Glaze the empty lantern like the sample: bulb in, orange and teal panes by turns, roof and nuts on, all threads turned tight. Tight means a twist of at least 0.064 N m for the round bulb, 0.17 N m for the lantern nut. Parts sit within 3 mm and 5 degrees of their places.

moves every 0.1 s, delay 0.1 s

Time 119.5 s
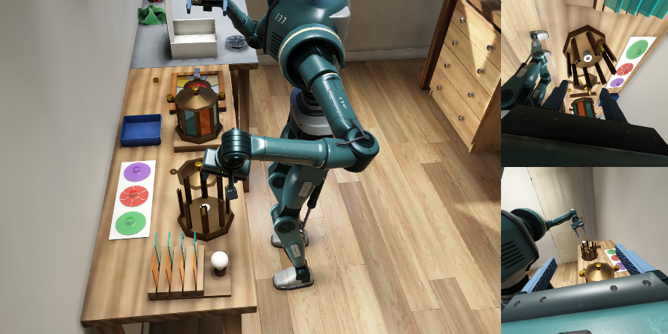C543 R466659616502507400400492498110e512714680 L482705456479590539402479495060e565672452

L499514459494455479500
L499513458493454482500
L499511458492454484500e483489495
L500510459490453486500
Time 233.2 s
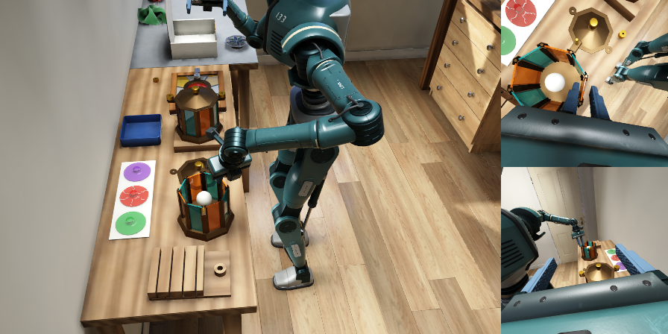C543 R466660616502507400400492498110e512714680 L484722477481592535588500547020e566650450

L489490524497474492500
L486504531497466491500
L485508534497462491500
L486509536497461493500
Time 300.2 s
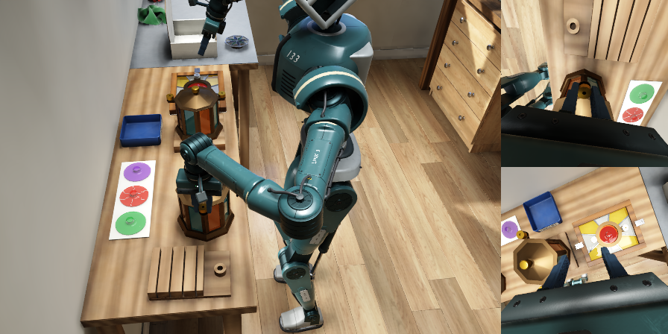C543 R460691612461592503507500600060e535653661 L471721446500600500402500518022e527664396

L501501500500560502500
L501501499500560501500
L501501499500560501500
L502501499499561501500e501496499
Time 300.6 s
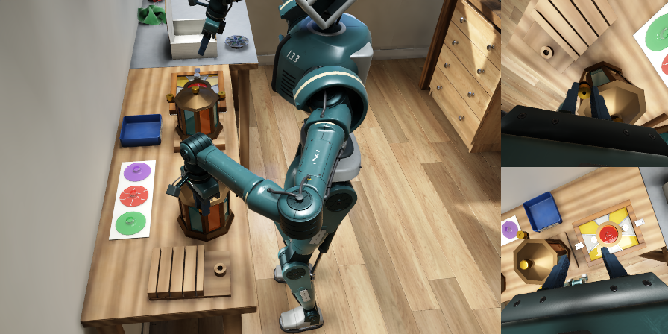C543 R460691612461592503507500600060e535653661 L471721447500600500440500580022e527664396

L502501499499560501500
L502501498500560501500
L502501498500560501500
L502501498499560501500
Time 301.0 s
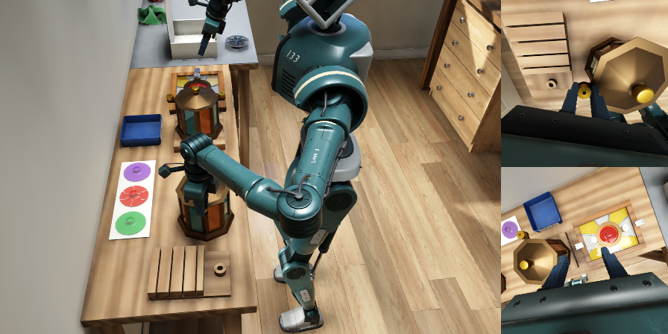C543 R460692612461592503507500600060e535653661 L470721447500600500533500594022e527663396

L502501497499560501500
L501501497499560501500
L501501497499560501500e500497500
L501501497498560501500
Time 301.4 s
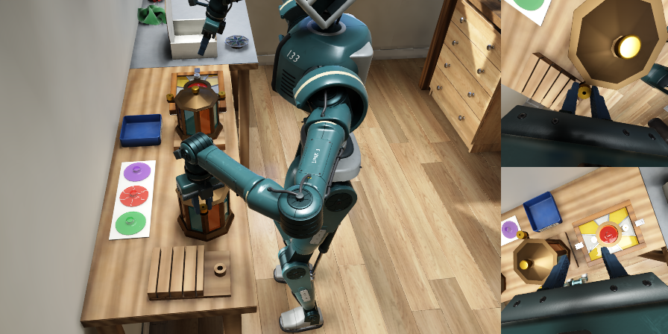C543 R460692612461592503507500600060e535653661 L471721447500600500593500536022e527664396

L501501496498560501500
L500501496499560501500
L500501497499560501500
L500501497499560502500
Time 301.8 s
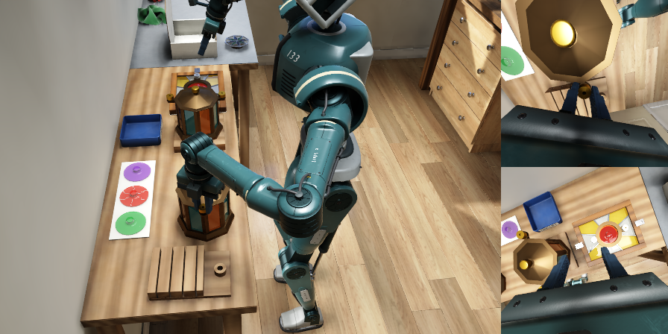C543 R460692612461592503507500600060e535653661 L471721447500600500592500462022e527663396

L499501497499560502500e501495499
L499501497500559502500
L499501497500559501500
L499501498499559501500
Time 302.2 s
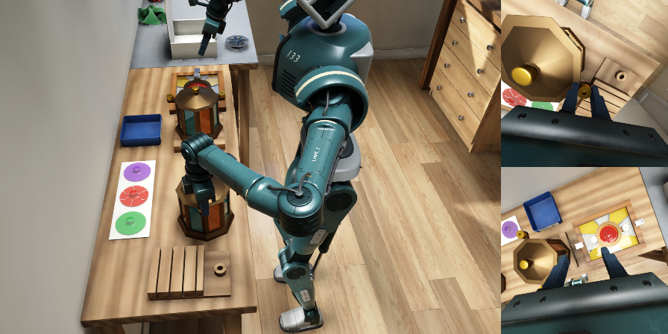C543 R460691612461592503507500600060e535653661 L471721447500600500521500402022e527662396

L499501498499551501500
L499501498500539501500
L499501499500522501500
hold
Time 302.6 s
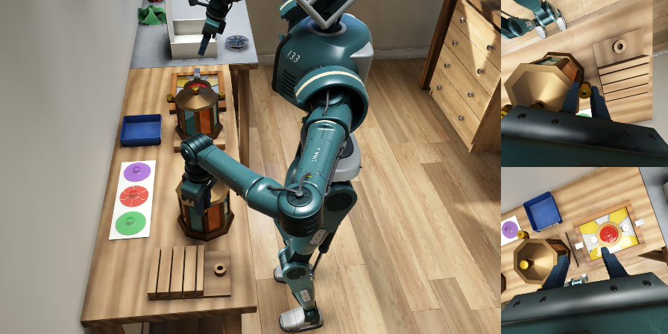C543 R460691612461592503507500600060e535653661 L471721447500600500450500413022e527662396

L499501499
L499501499500500501500
hold
hold
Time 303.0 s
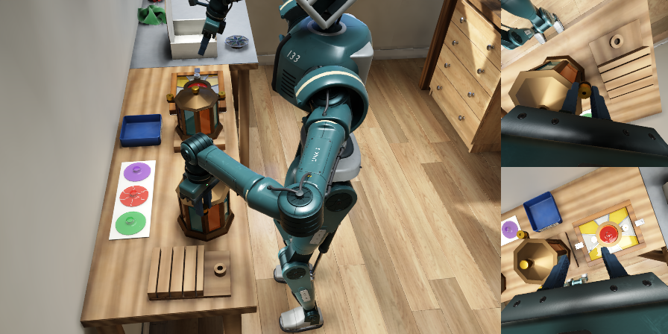C543 R460691612461592503507500600060e535653661 L471721447500600500444500417022e527662396

L499501499500499501510
L499501499500499501509
hold
L500500500500500500500
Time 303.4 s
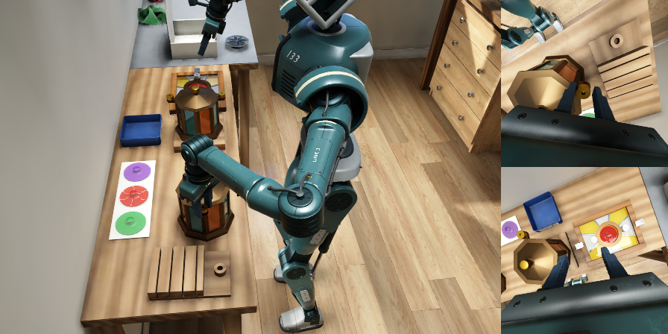C543 R460691612461592503507500600060e535653661 L471722446499600500444499417031e527662396

L500500500500497500500
L500500500500481500500
L500500500500462499500
L500500500500449499500
L500500500500442499500
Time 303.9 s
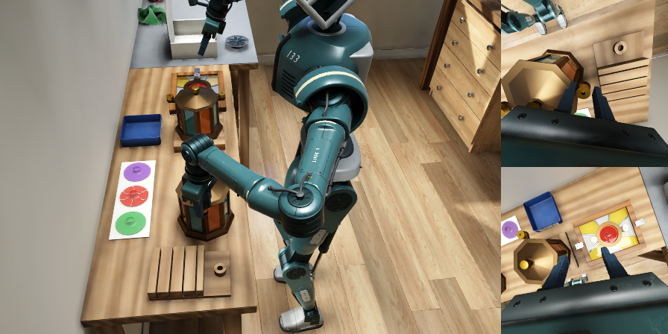C543 R460691612461592503507500600060e535653661 L471722446500600499468499405031e527662396

L500500500500440499500e499498500
L500500500500440500500
L500500501500440500500
L500500500501439499500
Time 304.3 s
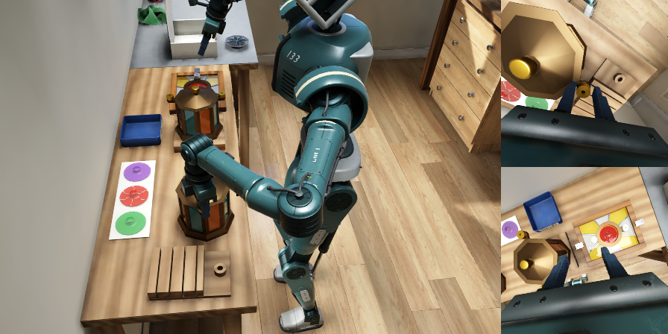C543 R460691612461592503507500600060e535653661 L471722446500600499540499408031e527662396

L500500500501439499500
L500500500500439499500
L500500500500440500500
L500500500500440500500
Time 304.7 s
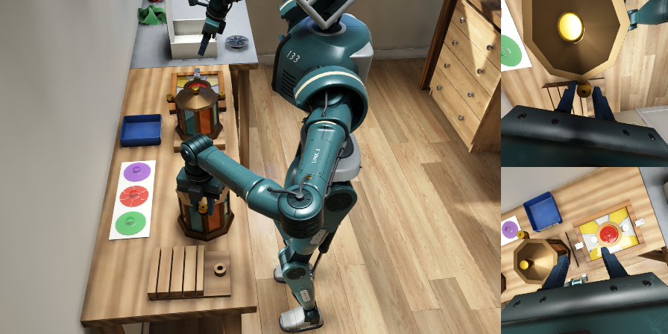C543 R460691612461592503507500600060e535653661 L471722446500600499598500483031e527663396

L500500500501440499500e500498500
L500499500501439499500
L500500500500439499500
L500501500500440499500
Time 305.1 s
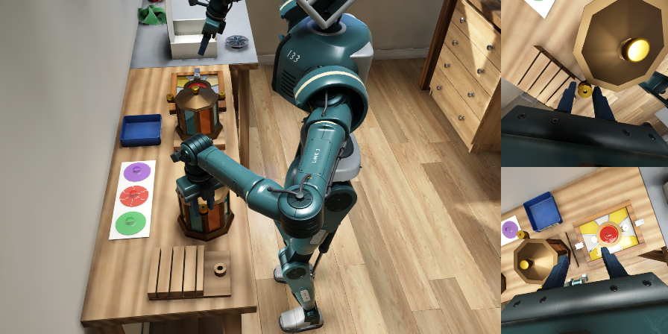C543 R460691612461592503507500600060e535653661 L471721446500600500577500564031e527663396

L500500500500440500500
L500499500500439500500
L500500500500440499500
L500500500501440499500e500499500
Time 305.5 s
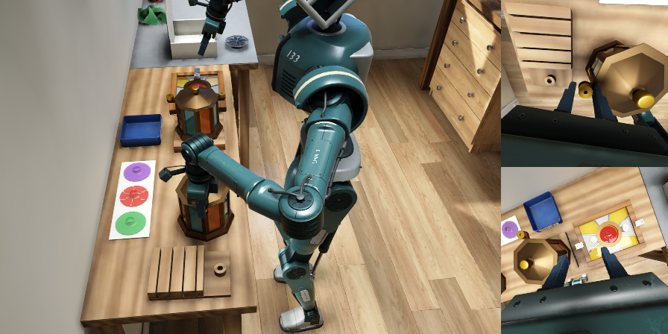C543 R460691612461592503507500600060e535653661 L471721446499600499500501600031e527664396

L500500500501439499500
L500500500500439499500
L500500500500440499500
L500500500500442499500
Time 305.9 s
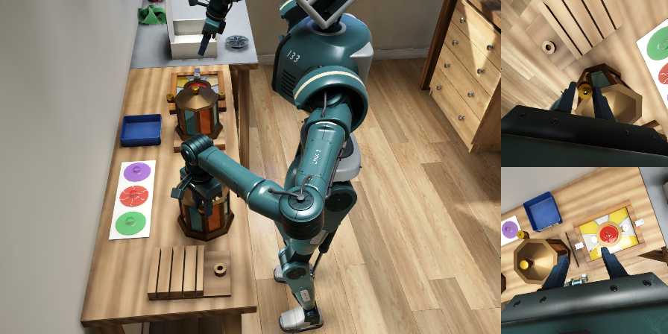C543 R460691612461592503507500600060e535653661 L471721446500600500423500564031e527664396

L501500500500449499500
L500500500500459500500
L500500501500472500500
L500500500500483500493e499497500
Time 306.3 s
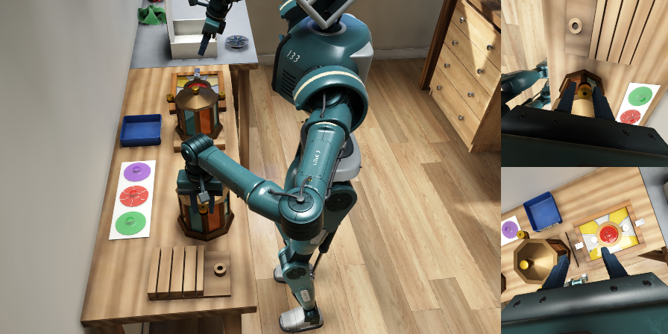C543 R460691612461592503507500600060e535653661 L471721446500600499400500503031e527665396

L500500500500492500500
L499500500500497500493
L500500500
L500500500501500500493
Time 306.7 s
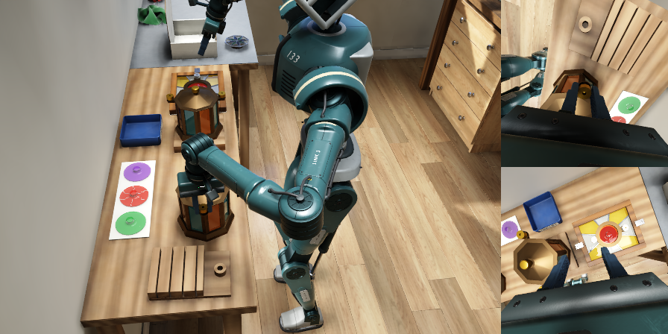C543 R460691612461592503507500600060e535654661 L471721446499600499402499480023e527664396

hold
L500500500500504500493
L500500500500520500500
L500500500500539500500
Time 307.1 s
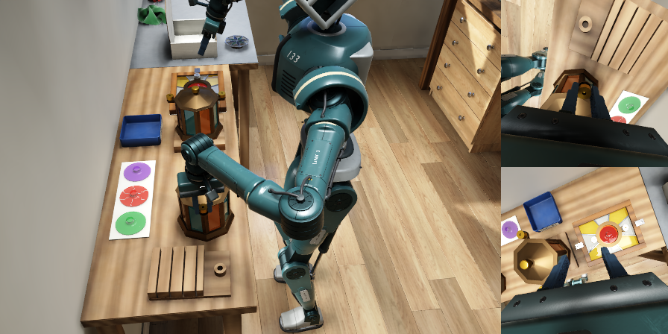C543 R460691612461592503507500600060e535654661 L471721446499600499402499482022e527664396

L500500500499552501500
L501500500499558501500
L501500500500561501500
L501500500500561501500
